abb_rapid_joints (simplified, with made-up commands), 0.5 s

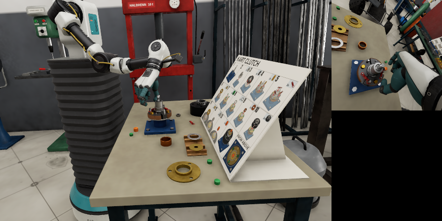R joints 38 9 59 -30 -104 97, 514 -415 948, 0 0 -100, -32 -95 0, 31, tips 16 15 108, 16 79 108, 6 43 74, -10 41 65, -21 39 59. Torso joints 443. Base. Camera 762 -1151 1185, -23 92 -32, 97 23 -5
MoveAbsJ [38.5,8.8,58.8,-30.3,-104.3,96.6], v10, fine, tool0;
g_MoveTo 31.4;
Set_thumb [15.8,14.6,107.8];
Set_index [15.8,78.8,108.4];
Set_middle [6.3,43.3,73.7];
Set_ring [-10.3,40.8,65.1];
Set_little [-21.2,38.9,59.3];
Set_torso [443.1];
Set_base [0.0,0.0,0.0];

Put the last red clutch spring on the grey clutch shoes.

MoveAbsJ [41.7,9.4,65.1,-31.8,-112.1,90.8], v150, fine, tool0;
g_MoveTo 31.3;
Set_thumb [16.0,14.8,107.5];
Set_index [15.8,78.9,108.6];
Set_middle [6.3,43.3,73.5];
Set_ring [-10.3,39.8,66.1];
Set_little [-21.1,39.4,58.7];
Set_base [0.0,0.1,0.0];
